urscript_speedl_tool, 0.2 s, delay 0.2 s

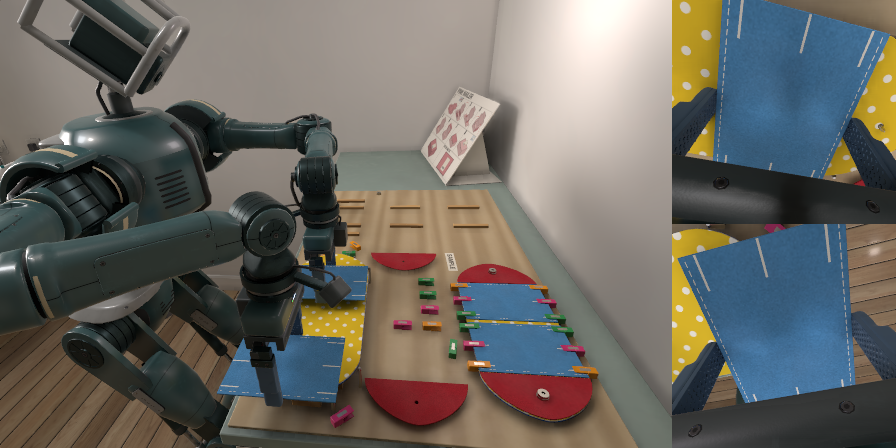R -95 392 372, 0 100 0, -13 0 -99, 109. L -47 419 599, 0 100 0, 13 0 99, 109. Base. Camera 494, -3 45 89, 100 7 0

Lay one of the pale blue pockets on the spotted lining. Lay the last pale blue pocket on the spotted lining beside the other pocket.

speedl(in_tool([0.000, 0.000, 0.000, 0.00, 0.00, 0.00]), a=5) # right
rq_move(18) # right
speedl(in_tool([0.001, 0.002, 0.019, 0.00, 0.00, 0.02]), a=5) # left
rq_move(17) # left
set_base([0.000, 0.000, 0.00])
